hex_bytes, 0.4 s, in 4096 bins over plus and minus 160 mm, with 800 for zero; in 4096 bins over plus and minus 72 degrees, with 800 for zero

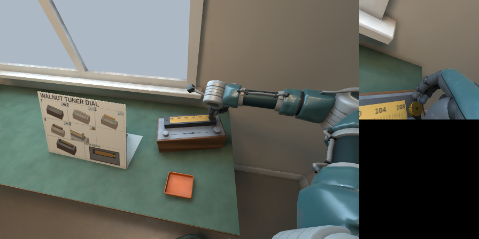R 157 477 475, -1 100 1, 53 0 85, 30, tips 16 24 124, 24 70 126, 6 69 125, -10 40 66, -22 39 59. Base. Camera 1431, 0 73 68, 100 0 0

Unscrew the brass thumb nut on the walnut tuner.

80E8038007FD801D4AB357FA8108067FA7E08008007E4800800800800800800800800800800
